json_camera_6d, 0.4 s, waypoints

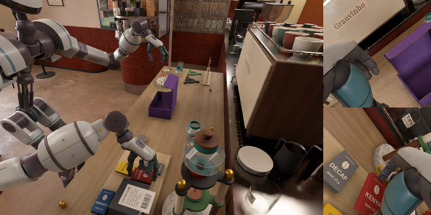R -80 279 688, -9 96 26, 97 15 -20, 55, tips 21 6 153, 22 109 155, 9 55 79. L -31 -342 1182, 8 83 55, -92 -16 36, 68, tips 22 -14 153, 30 -102 154, 6 -102 155. Base. Camera 693, 1 -82 -57
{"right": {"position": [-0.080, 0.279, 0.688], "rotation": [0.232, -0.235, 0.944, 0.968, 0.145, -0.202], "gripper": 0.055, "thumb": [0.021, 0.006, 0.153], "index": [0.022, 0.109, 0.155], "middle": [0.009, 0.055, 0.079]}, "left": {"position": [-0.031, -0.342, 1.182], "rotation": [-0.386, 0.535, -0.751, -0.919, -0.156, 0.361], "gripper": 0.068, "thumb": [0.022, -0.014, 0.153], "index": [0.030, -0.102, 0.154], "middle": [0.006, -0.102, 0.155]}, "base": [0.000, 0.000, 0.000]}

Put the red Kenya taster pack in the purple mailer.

{"right": {"position": [-0.078, 0.221, 0.653], "rotation": [0.229, -0.237, 0.944, 0.969, 0.145, -0.199], "gripper": 0.040, "thumb": [0.021, 0.017, 0.154], "index": [0.022, 0.098, 0.155], "middle": [0.009, 0.056, 0.079]}, "left": {"position": [-0.031, -0.342, 1.181], "rotation": [-0.386, 0.535, -0.751, -0.919, -0.156, 0.361], "gripper": 0.069, "thumb": [0.022, -0.014, 0.153], "index": [0.030, -0.102, 0.154], "middle": [0.006, -0.102, 0.154]}, "base": [0.000, 0.000, 0.000]}
